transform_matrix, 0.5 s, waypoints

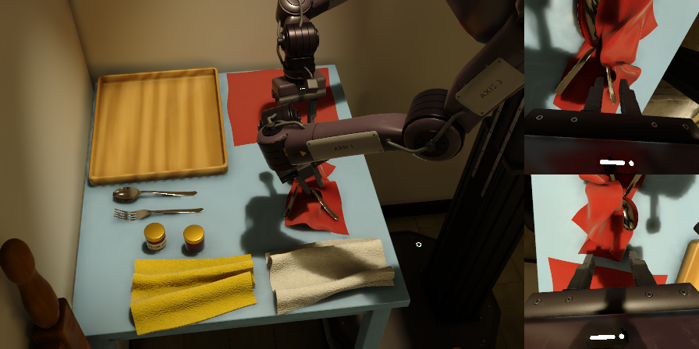R 347 -145 101, 0 21 -98, 97 22 4, 50. L 336 -5 53, -36 0 -93, -91 -19 36, 22. Base. Camera 548 810 1039, -8 -65 -75, -99 12 0
right matrix: -0.223 0.975 -0.003 0.347 0.953 0.218 0.210 -0.145 0.205 0.044 -0.978 0.101; gripper: 0.050
left matrix: 0.181 -0.914 -0.362 0.336 -0.981 -0.193 -0.002 -0.005 -0.068 0.356 -0.932 0.053; gripper: 0.022
base: 0.000 0.000 0.000

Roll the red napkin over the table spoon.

left matrix: 0.086 -0.984 -0.154 0.339 -0.996 -0.088 0.009 0.029 -0.022 0.152 -0.988 0.081
base: 0.000 -0.001 0.000
